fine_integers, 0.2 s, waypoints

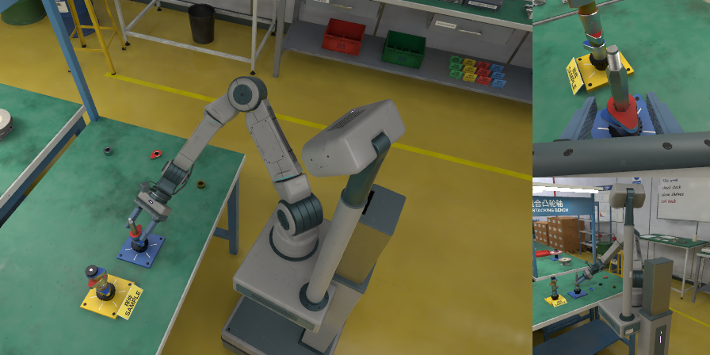R 510 241 114, 15 84 -53, 98 -18 -1, 60. Base. Camera -97 639 1221, 25 -57 -79, -88 -46 6
51007,24076,11396,-17763,-14646,-9804,6030,0,0,0

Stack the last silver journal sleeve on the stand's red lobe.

50628,21035,12356,-17775,-14638,-9795,6031,6,-1,1
